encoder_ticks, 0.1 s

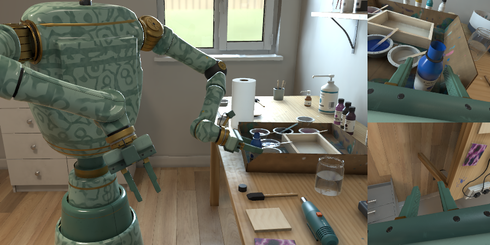R joints 98 40 -117 111 -145 63 -79, 520 -158 163, 47 12 -88, 42 84 34, 35. L joints 47 55 -95 106 24 -119 -12, 441 418 79, 65 68 -34, 72 -69 1, 60. Torso joints 353. Camera 1085 -611 566, -67 68 -31, 71 70 -1
3166,2501,719,3307,394,2762,1153,35,2584,2676,971,3255,2317,691,1916,60,353

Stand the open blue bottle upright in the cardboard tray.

3165,2501,719,3307,394,2761,1153,35,2583,2677,972,3257,2318,688,1917,60,353
